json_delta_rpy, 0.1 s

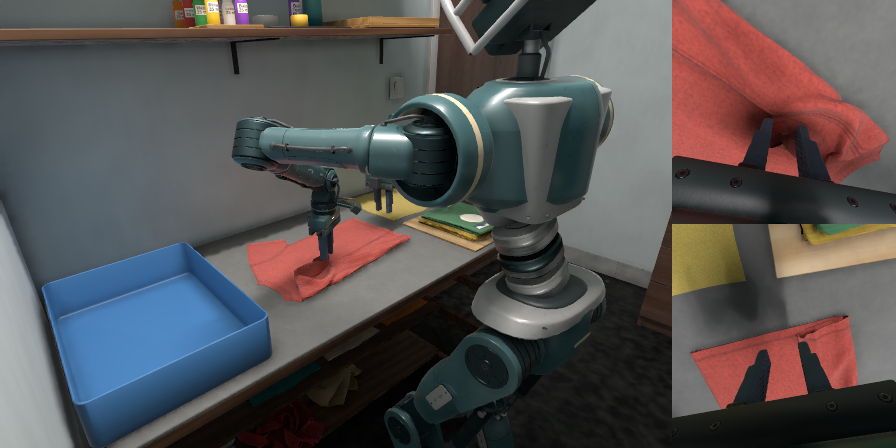R 536 -134 84, -7 -2 -100, -99 -12 7, 34. L 441 166 59, 0 -1 -100, -53 85 0, 27. Base. Camera -380 723 570, 74 -54 -40, -60 -80 -4

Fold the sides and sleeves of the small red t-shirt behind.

{"left": {"position": {"x": 0.1, "y": -0.2, "z": -2.0}}}
